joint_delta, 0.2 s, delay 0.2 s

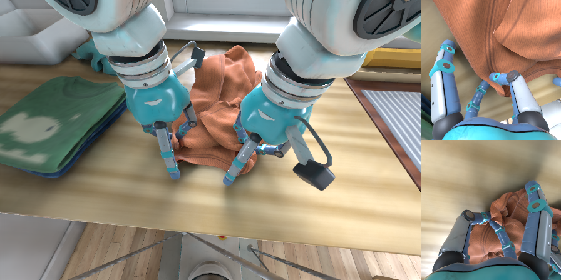R joints 54 31 -76 122 53 -91 45, 288 -74 10, 4 6 -100, 61 79 7, 0, tips 0 -7 120, 76 0 121, 0 5 118, -76 0 122. L joints 75 32 -94 116 -113 69 20, 313 66 11, 1 -7 -100, 12 -99 7, 0, tips 0 6 119, 77 0 121, 0 -8 121, -75 0 122. Torso joints 401. Base. Head 0 56. Camera 148 0 241, 56 0 -83, 0 -100 0

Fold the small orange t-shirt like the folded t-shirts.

R503501504503505497502500t500524480i500500500m500470471r500500500 L504502503504505502500499t500478481i499500500m500534466r500500499
